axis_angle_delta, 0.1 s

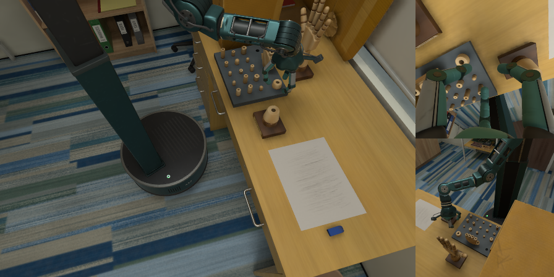R 401 -386 866, 0 0 -100, -97 -23 0, 56, tips 0 -36 152, 31 18 152, -32 18 152. Base. Camera -136 -719 1512, 26 41 -87, 81 -59 -3

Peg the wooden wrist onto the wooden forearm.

position: 3.6 2.8 -2.3; rotation: 0.72 -0.18 -0.68 0.6; gripper: 5.6; thumb: 0.0 0.1 0.0; index: 0.0 0.0 0.0; middle: -0.1 0.0 0.0
base: 0.0 0.0 0.0
